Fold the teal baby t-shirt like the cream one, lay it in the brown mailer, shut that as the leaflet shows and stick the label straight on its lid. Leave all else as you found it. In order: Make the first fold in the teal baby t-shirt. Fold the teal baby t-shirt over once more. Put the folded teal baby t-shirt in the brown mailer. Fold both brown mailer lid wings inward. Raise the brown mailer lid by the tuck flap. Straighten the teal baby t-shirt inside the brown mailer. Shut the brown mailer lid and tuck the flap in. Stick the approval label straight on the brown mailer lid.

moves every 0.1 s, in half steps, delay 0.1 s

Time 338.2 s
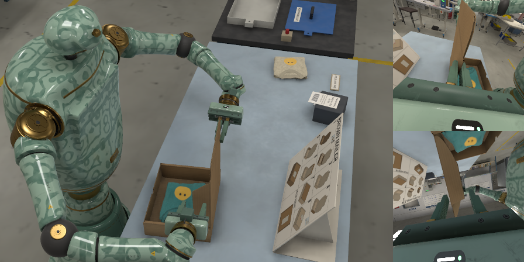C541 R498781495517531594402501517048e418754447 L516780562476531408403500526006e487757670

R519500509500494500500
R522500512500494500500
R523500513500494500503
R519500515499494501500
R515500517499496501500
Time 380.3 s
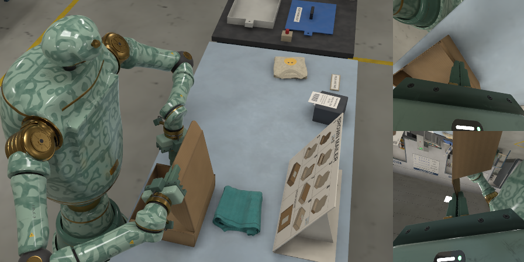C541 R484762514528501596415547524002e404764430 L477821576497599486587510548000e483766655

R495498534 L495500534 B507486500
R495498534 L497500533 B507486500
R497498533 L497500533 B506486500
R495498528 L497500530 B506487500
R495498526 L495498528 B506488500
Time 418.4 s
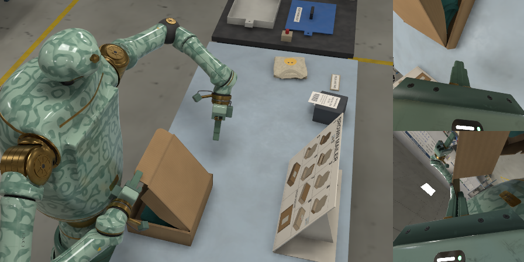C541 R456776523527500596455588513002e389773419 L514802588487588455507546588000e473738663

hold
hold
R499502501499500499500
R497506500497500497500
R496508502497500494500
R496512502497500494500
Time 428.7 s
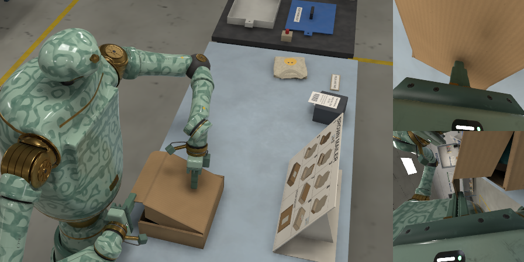C541 R449804525527500596512599497002e377785431 L496813542493597475509525596000e499752627

R500508500494500478500
R500508500494500475500
R503508500492500473500
R503508500492500473500
R503508500492500473500
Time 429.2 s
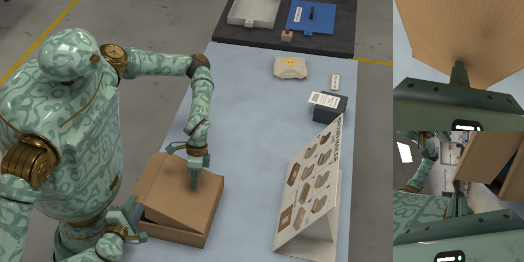C541 R449806524527500596534594491002e376787433 L496813542493597476509525596000e499752627

R503508500492502473500
R503508500491502472500
R504508498491500469500
R506508497491500469500
R506506500491500469500
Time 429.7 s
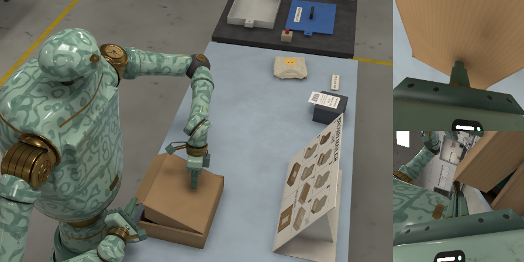C541 R450808524527500596556581484002e376788436 L496813542493597475509525596000e499752627

R506508500491502469500
R504506498492502471500
R504504498494500478500
R504502498495500485500
R503502500495500487500
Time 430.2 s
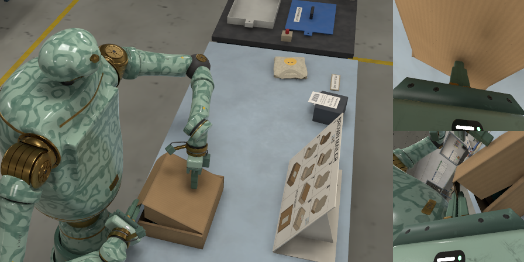C541 R452810524527500596572566480002e376790437 L496813542493597475509525596000e499752627

R503502500497500489500
R501502499497500489500
R501502499495500487500
R503502500494502480500
R506504500494502475500
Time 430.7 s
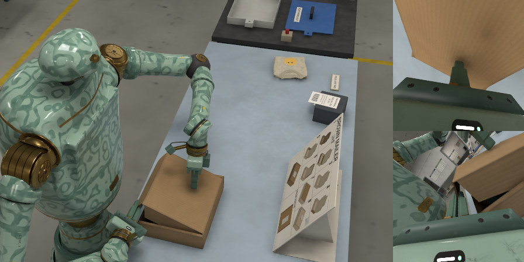C541 R453811523528500596579557477002e376791438 L496813542493597475509525596000e499752627

R507504498492500473500
R508504497492500476500
R506502497494500478500
R504502498494500478500
R504502498494500480500
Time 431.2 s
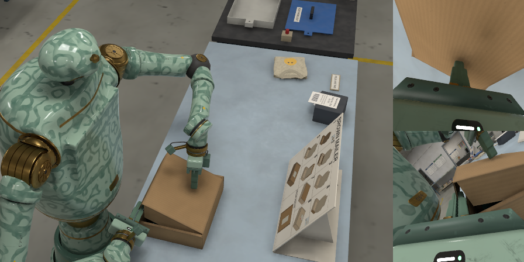C541 R454812523527500596589537475002e377792440 L496813542493597475509525596000e499752627

R506502500495500482500
R504502498495500485500
hold
R501498501498502493500
R501498501498502493500
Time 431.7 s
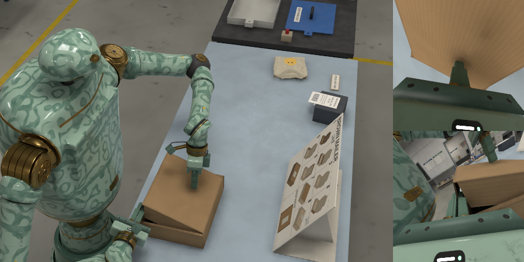C541 R455812523527500596592528474002e377792440 L496813542493597476509525596000e499752627

R503498500498500490500
hold
hold
R501496501500500494500
R501496501498500493500
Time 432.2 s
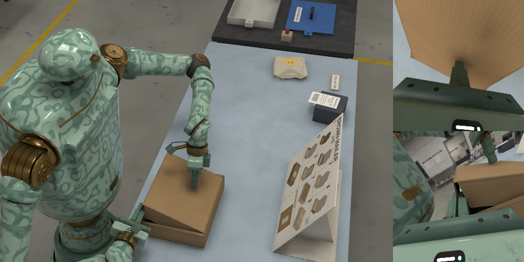C541 R456812522527501596593525474002e378792440 L496812542493597476509525596000e499752627

hold
hold
R500498500501502493500
hold
R501498501
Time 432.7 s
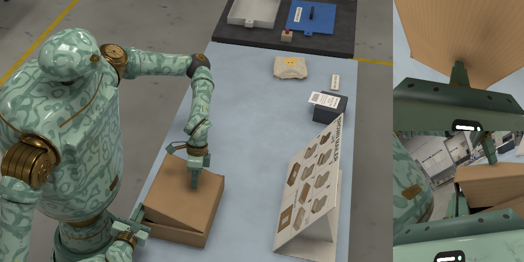C541 R456813522527500596594523473003e377792440 L496812542493597476509525596000e499752627

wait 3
R501498501500500494500
R501500501 L497502500
R501502501498502493500 L497504500
R501502501500502492500 L496504499
R501502501500500492500 L496504499
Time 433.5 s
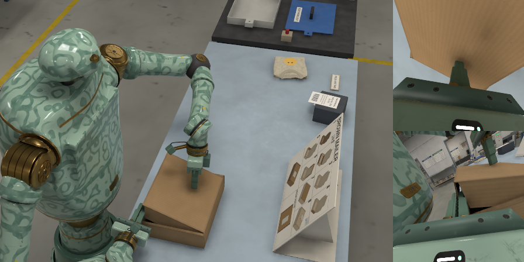C541 R456813522527500596594521473003e378793441 L496813542493597476509525596000e499752627

R501500501500500492500
R501500501498502493500 L496504499
R501502501498502490500 L494504500
L494504500
R503502500500500492500
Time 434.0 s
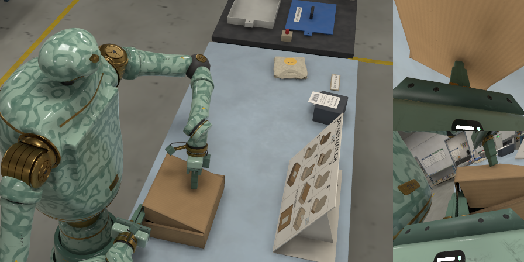C541 R456814522527500596595517473003e378793441 L496813542494597476509525596000e499752627

L496504499
R501498501500502494500
hold
hold
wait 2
R501496501503500503500
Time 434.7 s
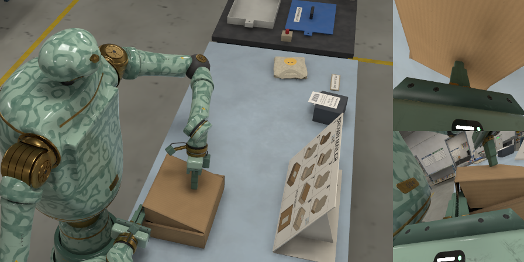C541 R456814522527500596595516473003e378793441 L496813542494597476509525596000e499752627

R499494501505502510500
R497492503505502513500 L496500499
R497492503505500515500
R499494501505500515500 L497498500
R497494500505500515500
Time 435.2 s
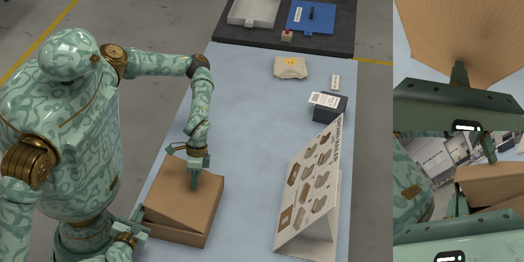C541 R455813523527500596592530474002e377792440 L496813542493597476509525596000e499752627

R496494502505500515500
R496494502505500515500
R496494502503500517500 L500500500
R496494502503500517500 L500498500
R499494501503500517500
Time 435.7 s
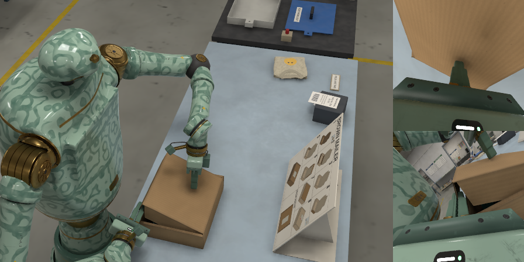C541 R454811523527499596586545476002e377792439 L496813542493597476509525596000e499752627

R499494501503500514500
R499494501503502514500
R496496502503502514500
R496498502503500514500
R499498501505500515500
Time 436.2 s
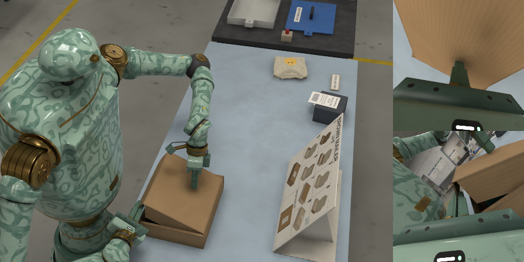C541 R453810523527500596579557478002e377791438 L496813542493597476509525596000e499752627

R499498501505500515500
R499496501503502514500
R499496501502502516500 L497500500
R499496501505502515500
R499498501503500514500
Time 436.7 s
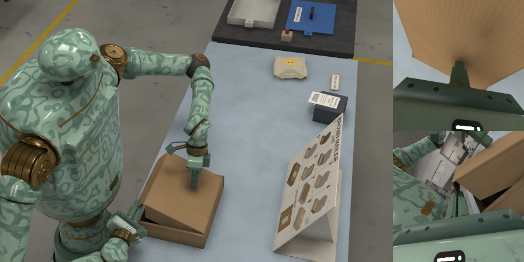C541 R452810523527500596570569480002e377790437 L496813542493597476509525596000e499752627

R499498501502500513500
R499498501502502513500
R499498501502502513500
R499498501503500511500
R500496500503500511500
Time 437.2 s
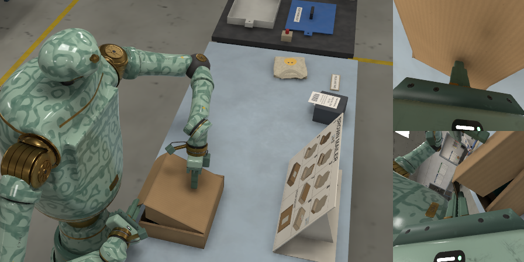C541 R452809524527500596562577483002e377789436 L496813542493597476509525596000e499752627

R500496500503502514500
R499496501503502514500
R499498501503502511500
R499498501503502511500
hold
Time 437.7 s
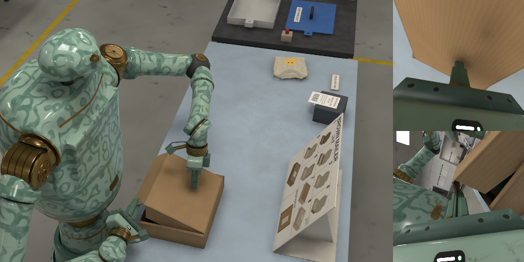C541 R451808524527500596553584485002e376788435 L496813542493597476509525596000e499752627

hold
hold
L499496499499504501510
L499492499499508501508
L503490500499512501500
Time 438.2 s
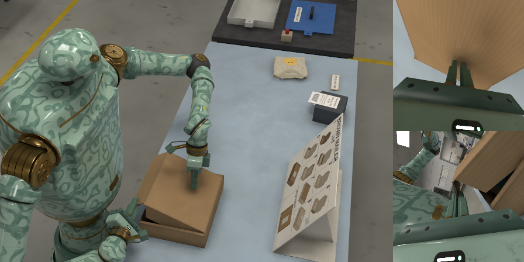C541 R451808524527499596552584486002e377788435 L496812542492597475512526596007e499752627

L504484498497516500503
R500500500499500501500 L503486497496518502500
L503490497496520502509
L503494497496520502500
L504498496496522502507
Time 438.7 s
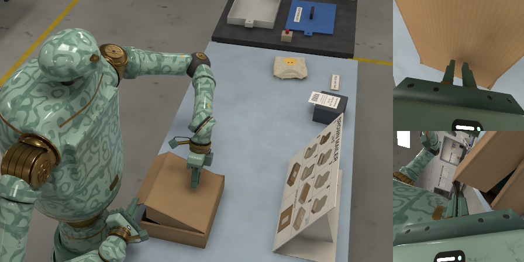C541 R451808524528499596552584486002e376788435 L497809541487596474527529592018e499751627

L503500494496524502500
L503500494496528502508
L503500494493530502500
L504500496493530502508
L504500496493532502500
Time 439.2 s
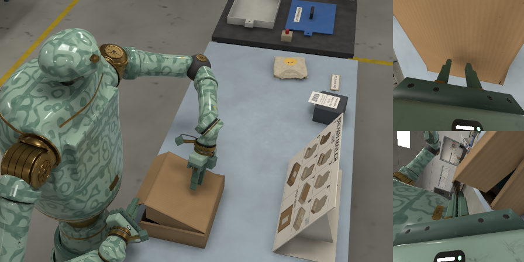C541 R451808524528499596552584486002e376788435 L498809540478594474549534580041e500752625

L505498494493534502508
L505500494494534503500
L503502494494534503507
L504502496493534502500
L504500496493534502508
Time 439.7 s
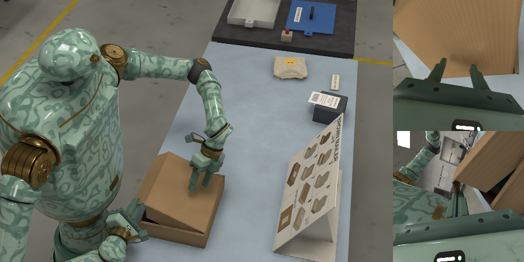C541 R451808524528499596552584486002e376788435 L499810538468592476570540559056e501754621

L504500496494532503500
L503500494496530502505
L505502494494530500500
L505502494493530502505
L504502496494530503500
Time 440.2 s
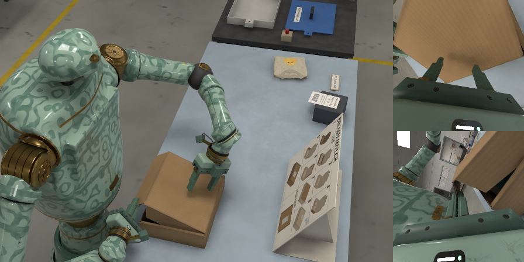C541 R451808524528499596552584486002e376788435 L501810536460590482583544534074e502755615

L504504496496532502505
L505504494494532500500
L505504494493532502506
L505504494493530502500
L505506494493530502505
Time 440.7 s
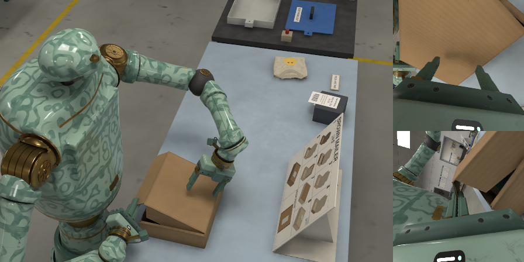C541 R451808524528499596552584486002e376788435 L502811535454588490588547505085e503756608

L504506496496528502500
L504506496496526502505
L504506496496522502500
L503508497497518500505
L500508497497514500500
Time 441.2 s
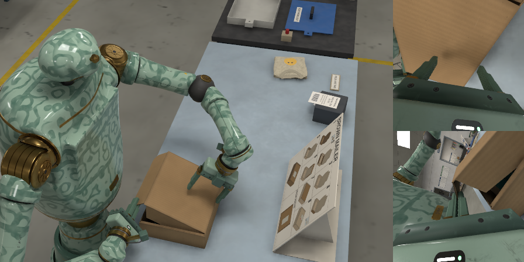C541 R451808524528499596552584486002e376788435 L504813534451587497586548484100e503757601

L501508499497510500500
L500508500499508499500
L500510500500504500500
L497514500500504500500
L497516500
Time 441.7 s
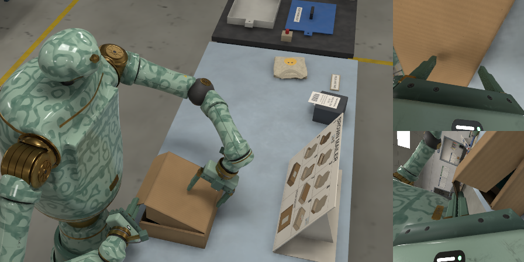C541 R451808524528499596552584486002e376788435 L504816533450587499585548477100e502759599

L497516500500502500500
L499514501
L499512501
L499508499
L499506499499502499500
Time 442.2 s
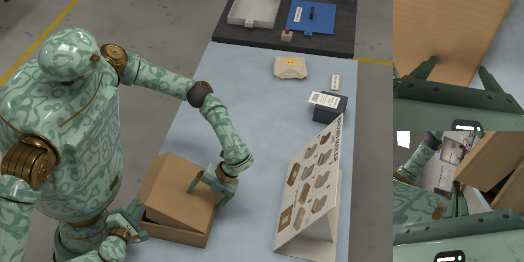C541 R451808524528500596551585486002e376788435 L503819534450587500584549476101e501761598

hold
hold
R500498500500500500510
R500498500500500500506
L500502500
